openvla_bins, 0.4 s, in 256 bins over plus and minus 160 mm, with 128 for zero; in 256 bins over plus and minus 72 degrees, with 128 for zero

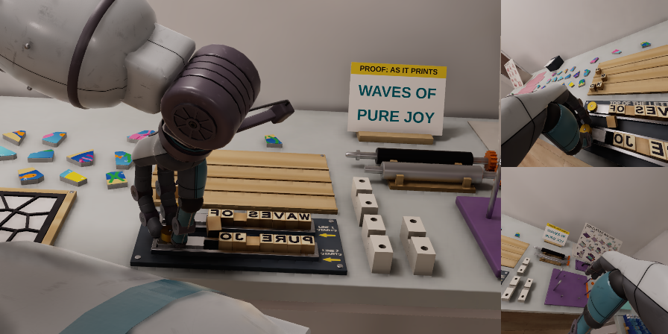R 376 -106 674, -5 89 45, 37 -40 84, 119, tips 21 -14 152, 30 130 154, 6 130 155. L -105 77 866, -4 89 45, 62 38 -69, 14, tips 22 -38 153, 34 -73 154, 8 -72 154. Camera 502, 5 -89 -45

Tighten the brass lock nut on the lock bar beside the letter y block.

128 128 128 128 128 128 255 128 128 128 128 128 128 128 128 128 128 128 128 128 127 128 32 125 151 136 130 118 132 127 117 133
